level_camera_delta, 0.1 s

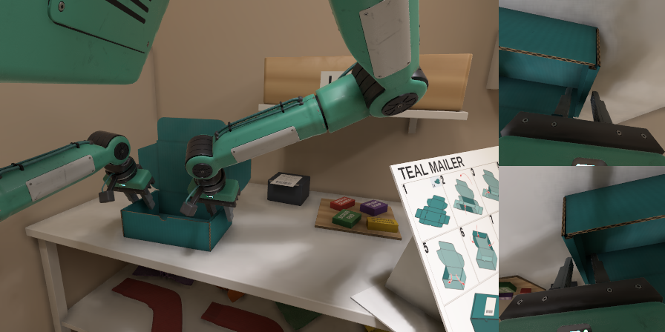R -65 320 704, 13 85 51, -96 -1 27, 34. L -288 318 768, 15 85 50, -96 0 27, 34. Base. Camera 377, 0 26 97, 100 -2 0

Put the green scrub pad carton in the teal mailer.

R500458476494500506500 L487459479491500499500 B500500500
